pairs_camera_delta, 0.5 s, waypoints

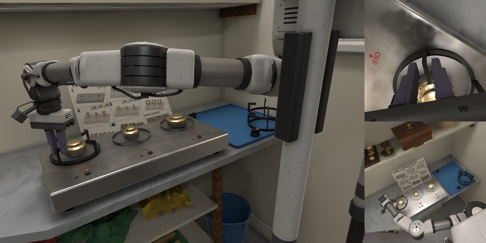R -366 83 747, 5 93 35, -97 -3 24, 20. Base. Camera 1269, -6 -94 -35

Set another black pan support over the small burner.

position x=+86 y=-57 z=+39 rotation rx=+0.4 ry=+10.8 rz=+3.6 grip=+6 | base forward=+0 left=+0 turn_left=+0.0
